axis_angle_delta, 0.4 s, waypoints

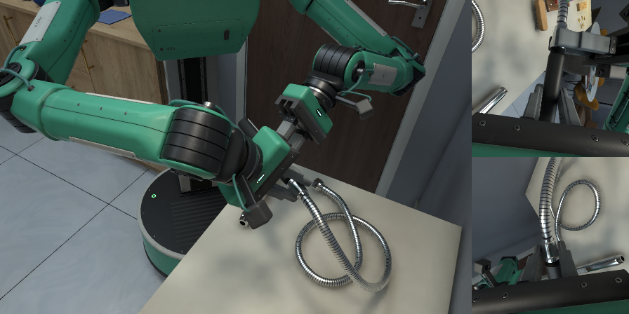R 698 55 190, -12 73 -67, 14 -65 -74, 23. L 620 48 185, 49 -71 -51, 2 -58 82, 24. Camera 1063 -138 605, -73 19 -66, 25 97 1

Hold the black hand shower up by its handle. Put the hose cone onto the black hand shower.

right position: -0.2 0.2 0.0; rotation: -0.99 -0.12 -0.07 34.2; gripper: 0.0
left position: 0.2 0.0 0.0; rotation: 0.33 0.07 -0.94 0.4; gripper: 0.0
